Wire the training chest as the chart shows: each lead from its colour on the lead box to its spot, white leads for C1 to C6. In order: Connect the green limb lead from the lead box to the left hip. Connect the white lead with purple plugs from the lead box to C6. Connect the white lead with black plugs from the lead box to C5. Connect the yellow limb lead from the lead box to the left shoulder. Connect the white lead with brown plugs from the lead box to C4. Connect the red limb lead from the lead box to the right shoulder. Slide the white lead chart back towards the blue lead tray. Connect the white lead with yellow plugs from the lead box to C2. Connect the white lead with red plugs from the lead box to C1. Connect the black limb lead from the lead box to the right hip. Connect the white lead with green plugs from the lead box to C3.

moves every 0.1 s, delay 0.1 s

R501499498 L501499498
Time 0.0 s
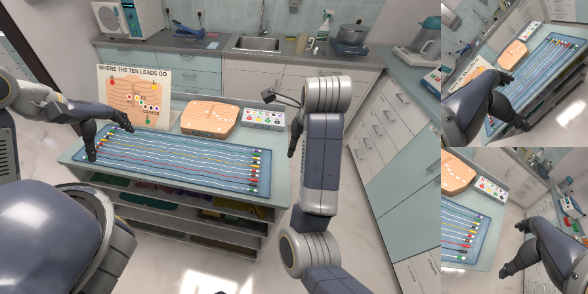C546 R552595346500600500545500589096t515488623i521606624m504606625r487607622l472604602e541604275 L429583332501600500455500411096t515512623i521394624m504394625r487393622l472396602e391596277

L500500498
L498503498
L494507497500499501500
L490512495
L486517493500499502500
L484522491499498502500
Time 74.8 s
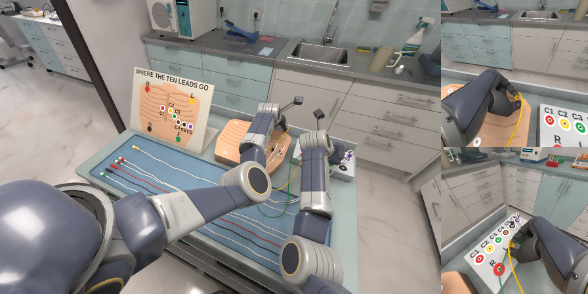C546 R596633369507582557599500488000t515536624i516557626m507544565r490543558l478541553e542611269 L568631405557582504506500400001t514465624i516443625m507455564r490458557l478458552e510590303

L499499499
hold
hold
R499498500
hold
hold
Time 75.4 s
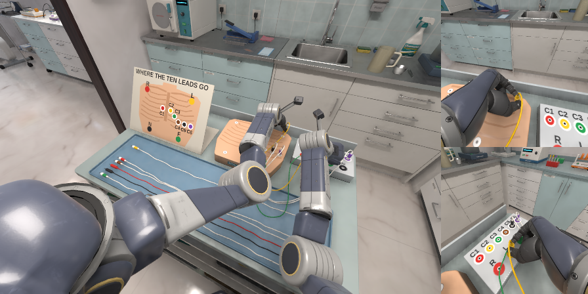C546 R595633369506582557599500488000t515536624i516557626m507544565r490543558l478541553e542611270 L568631405557582504506500400001t514465624i516443625m507455565r490458557l478459552e510590303

hold
R500502499502500501500e498500500 L499501498499500499500
R499504499504500502500e497501498 L499503498
R499504499 L499504498499500499500
R500503499 L499503498
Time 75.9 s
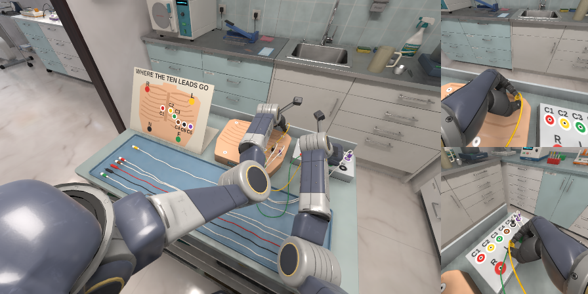C546 R595634370505580560599502489000t515536624i516557626m507544565r490543558l478541553e541611269 L568633405558582503506499400001t514465624i516443625m507455565r490458557l478459552e510590303

R500503499 L499503498
R500503499 L499502499
R500503498 L499502499
R499504498t501508498i501493498 L499502499
R499504499t501510497i501492497m500500499r500500499l500500499
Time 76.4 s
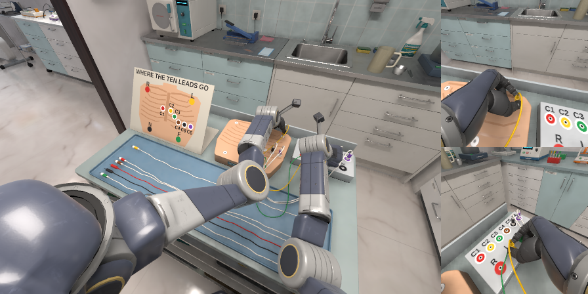C546 R596635370505580560599502488000t515536624i516557626m507544565r490543558l478541553e541612269 L568635405558581503506499400001t514465624i516443625m507455565r490458557l478459552e509591304

Rt501511497i501490497m500501498
Rt501512496i502489496r499500498
Rt501514495i502487495l500501499
Rt501515495i502486494m500500499r500501499
hold
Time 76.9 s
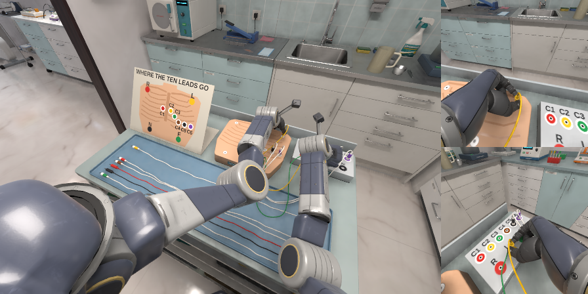C546 R596635370505580560599502488000t516537624i517557625m507545563r490542556l478542551e541612269 L568635405558581503506499400001t515465624i516443625m507455565r490458557l478459552e509591305

Ri502486495 L499500498
hold
hold
hold
R499500498
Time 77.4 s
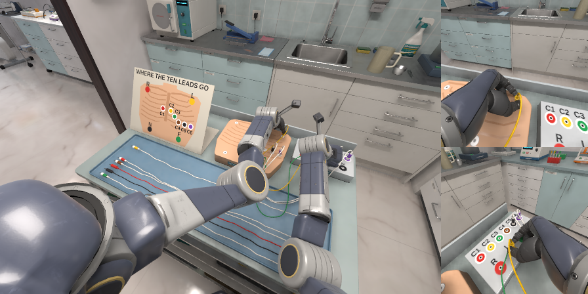C546 R596635370505580560599502488000t516537624i516557625m507545563r490543556l478542551e541612269 L568635405558581503506499400001t515465624i516443625m507455565r490458557l478459552e509591304

R499497498
R500495499 L499499499
R500493499t501510497i502490497
R500494499t501506498i501493498
R499497499m500500501r500499501l501499501
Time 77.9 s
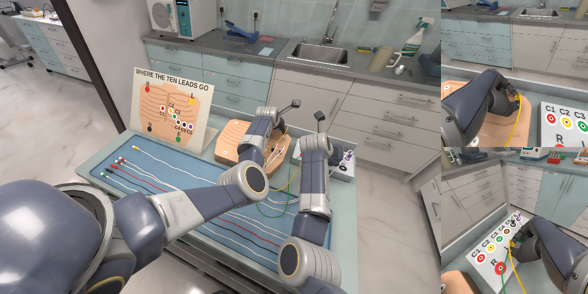C546 R595634370505580560599502488000t515536624i516558626m507545563r490543556l478542551e541611269 L568635405558581502506498400001t515465624i516443625m507455565r490458557l478459552e509591304

Rt501507498
Rm500499502
hold
L499500498t502492498i501508498r500500501l500500501
L499502498t503487496i502513495
L499504498t502486496i502514495m500500499r500500499l500499500
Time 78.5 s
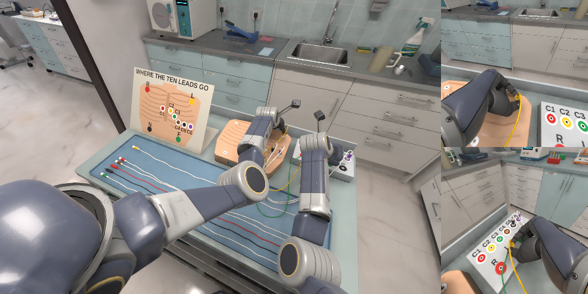C546 R595633370505580560599502489000t515536624i516558626m507544565r490542557l478541552e541611269 L568635405558581503506499400001t515465624i516443625m507455565r490458558l478459552e509591304

L499507498t502485495m500500498r500499498
L499508498t502482493i503517493l500499499
L499508498t502479492i504520491
L499509498t502476490i504523489
L499510497t502473488i505526487
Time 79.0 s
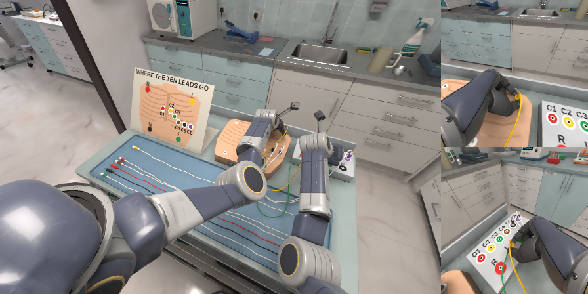C546 R595633370505580560599502488000t515536624i516558626m507544565r490542557l478541552e541611269 L568637405559581503507499400000t516464624i516444625m507455563r490457556l478458551e509592305

L499511497t502470486i506528485
Li505529484
hold
Ll501500499
hold
L499506497t501474489i505525488
L499503497t500478492i504521491
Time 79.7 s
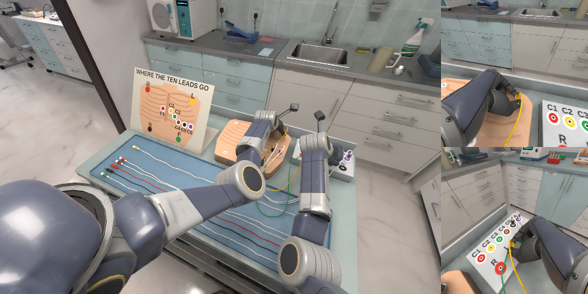C546 R595633370505580560599502488000t515536624i516558626m507544565r490542557l478541552e541611270 L568638406559581503507499400000t517464624i516444624m507455563r490457556l478458551e508592306

L499501497t500486495i502513495
Lt500497499i501504499
Lt500501500i500499500
Lt501502500i500498500
Lt501503500i500497500
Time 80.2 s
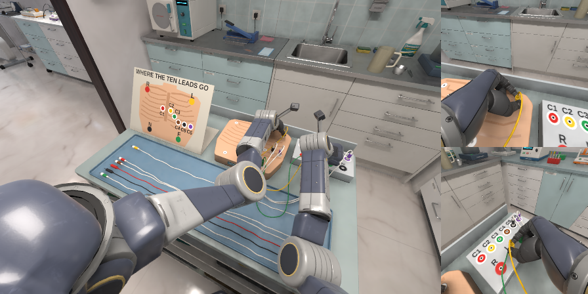C546 R595633370505580560599502488000t515536624i516558626m507544565r490542557l478541552e541611269 L568638405559581503507499400001t516466624i516443625m507455563r490457556l478458551e508592305

Lt500503500
Li500498500
Lm500500502r500501502l500501501
L499498498t499501500i499498500m500500504r500500504l501502505
L498496498i499498500m500501504r500501504l500501504
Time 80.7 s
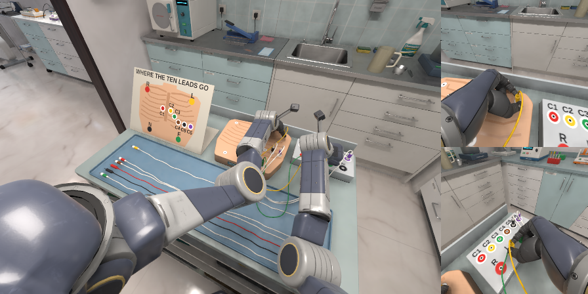C546 R595633370505580560599502489000t515536624i516558626m507544565r490542557l478541552e541611269 L568639405558581503506498400006t517469624i516439625m507455564r490458557l478459551e508592304

L496492498m499501507r500503504l501502504e503496499
L491486497t499500500m499500504r500503504l500501504e507496496
L485481495t499499500m499500506r500501505l501501505
L478479490t500494499i501504499m500500503l500500503
L473480486t499497500i500503500m500500503
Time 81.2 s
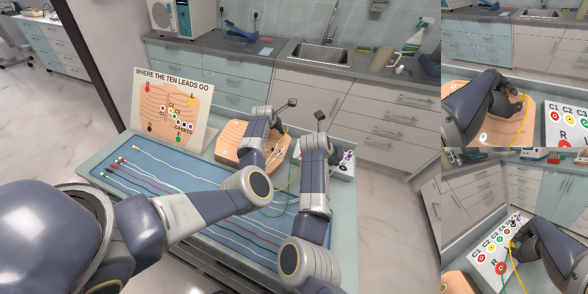C546 R595633370505580560599502488000t515536624i516558626m507544565r490542557l478541552e541611269 L563632403558581503507499400007t515469624i515437625m506456572r490460565l479461559e511592301

L472486483t500497499i500503499m500500501
L475492483t499501501i499498501m500500501
L479497485t500499500i499500500
L485499489t501495499i501504499m500500499r500500499l501500499
L492499494t500501500i500501500m500500501r500500501l501500500
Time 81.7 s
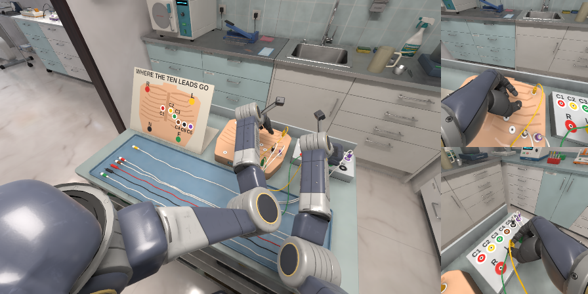C546 R595633370505580560599502489000t515536624i516558626m507544565r490542557l478541552e541611269 L550627396558581503507499400002t515466624i516439625m506456574r490460566l478461559e515597291

Lm500500501
Lm500500501r500500501
L500500499t500501500
hold
hold
L497496493
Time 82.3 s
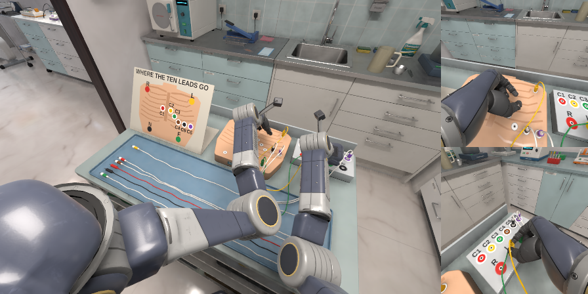C546 R595633370505580560599502488000t515536624i516558626m507544565r490542557l478541552e541611269 L549627395558581503506499400003t515466624i516440625m506457575r490460566l479461559e514598290

L494492485
L491490475e505505481
L490490466e506507474
L489492459
L489494456e494522468
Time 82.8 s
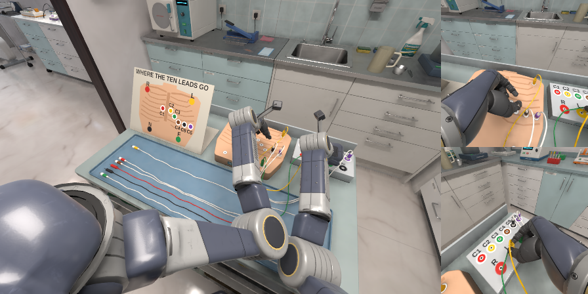C546 R595633370505580560599502488000t515536624i516558626m507544565r490542557l478541552e541611269 L545623383558581503507499400003t515466624i516440625m506457575r490460566l479461559e516601281

L490496457e483531472
L491497459e479530476
L493498464
L495499469
L496500475
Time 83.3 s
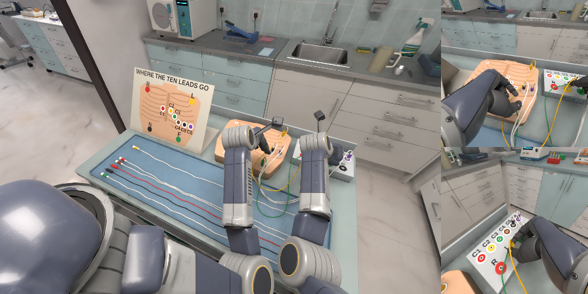C546 R595633370505580560599502488000t515536624i516558626m507544565r490542557l478541552e541611269 L540622361558581503507499400003t515466624i516440625m506457575r490460566l479461559e509615265

L497500481
L498500489
hold
hold
hold
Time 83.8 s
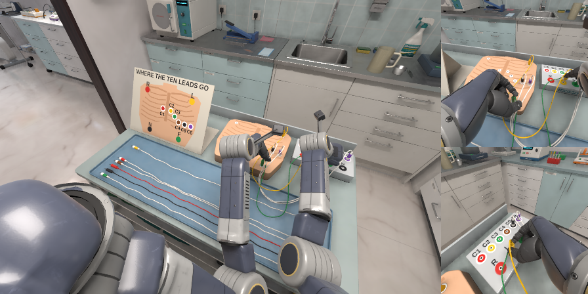C546 R595633370505580560599502488000t515536624i516558626m507544565r490542557l478541552e541611269 L539622355558581503507499400003t515466624i516440625m506457575r490460566l479461559e506618259

hold
R499500498500500496500
R499501498501500493500
R499503498501500495500
R499503498
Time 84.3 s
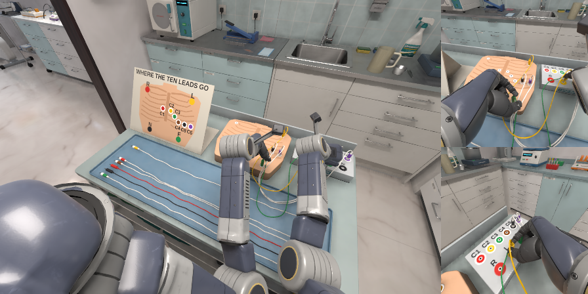C546 R595634370510579560599496489000t515536624i516558626m507544565r490542557l478541552e541613268 L539622355558581503506498400003t515466624i516440625m506457575r490460566l479461559e506618259

R499502499
R500503499
R500503499
R500503499
hold
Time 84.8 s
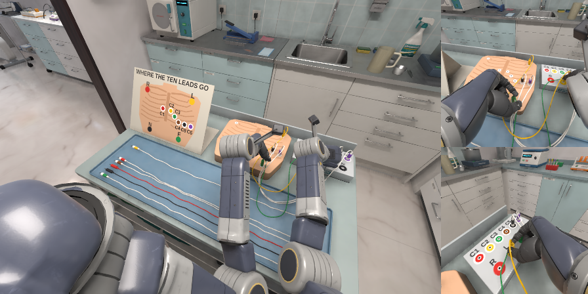C546 R595636370510579560599496488000t515536624i516558626m507544565r490542557l478541552e541613267 L539622355558581503506498400003t515466624i516440625m506457575r490460566l479461559e506618259

hold
hold
R499503499t501511496i502489496r500500501
R499506499t502517495i503484494r499500500
R500507499t502520493i503480492m500501499
R500508499t503523491i504478490r500501499l500501499
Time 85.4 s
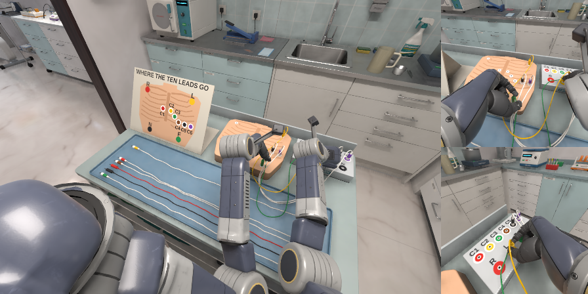C546 R595637370510579561599496488000t515536624i517557625m507544565r490542558l478541552e542614267 L539622355558581503506498400003t515466624i516440625m506457575r490460566l479461559e506618259

R500509498t503526489i505475488m500501498 L500500499
R500510498t503529487i506472486r500501499 L500500499
R499511499t503531485i506469484
R499511499
Rr500500499
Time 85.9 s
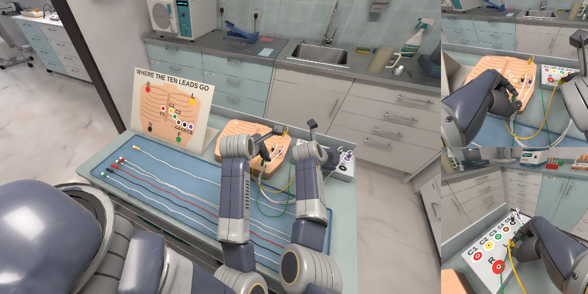C546 R596639370511578561599495488000t516537624i516557625m507545563r490543556l478542551e542614267 L539622355558581503506499400003t515466624i516440625m506457575r490460566l479461559e506618259

hold
hold
R500505499t501526489i504474488
R500502498t502523490i504476489 Lt500503500i500497500
R500501498t500516494i502483493m500500502r500499502l500499501
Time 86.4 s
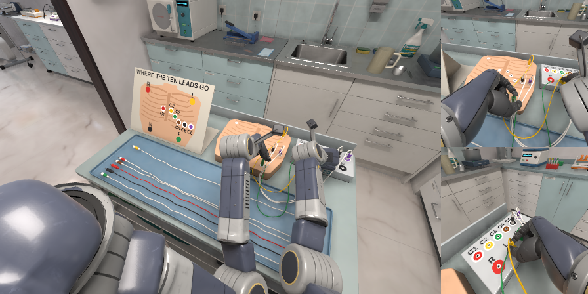C546 R596639370511578561599495488000t516538624i517557626m507545563r490543556l478542551e542614267 L539622355558581503506499400003t515466624i516440625m506457575r490460566l479461559e506618259

Rt499503498i500496498m500499503r500499504l501499503
R499502498t499494500i499505500m499499510r500498508l501498507
Rt499493500i499506500m499499506r500499505l501498506
Rt499493500i499506500m500500503
Rt500497500m500500502r500500502l500500502
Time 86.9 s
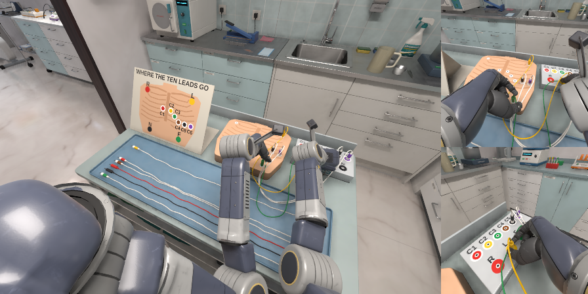C546 R595640370510579560599496488006t515532624i515562625m506544571r490541563l479539558e542614267 L539622355558581502506498400007t515469624i516438625m506456575r490460566l479461559e506618259

Ri500503500l500500502
Rm500500502r500500502 L499499499
R500496498m500500502 L499498499
R500493497r500499501 L498495499
R498489493i500499500 L498485499501501502500
R496485489499499500500 L497475499501502505500
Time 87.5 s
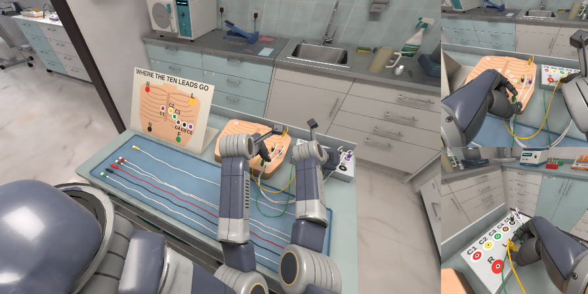C546 R595638369510579560599496488010t515530624i515565625m506544574r490541565l479539560e541614266 L538621355558581502506498400007t515469624i516438625m506456575r490460566l479461559e506618259

R494484485497497498500i500498500 L492465500502503508500
R492485482494495496500t500503500i500497500 L486459501502504510500t500497500i500502500e513484529
R491486481491493495500t500499500i499500500 L475460501502505512500t500496499i500503499m500500499r500500499e509485534
R489488480489491495500t500504499i500496499m500500499r500500499l500500499 L464466503503505514500t500498500i500502500r500501500e508483533
R487490479489491495500t500502500i500497500m500500501r500500501l501500500 L457476504503505514500t500497499i500502499r500500499
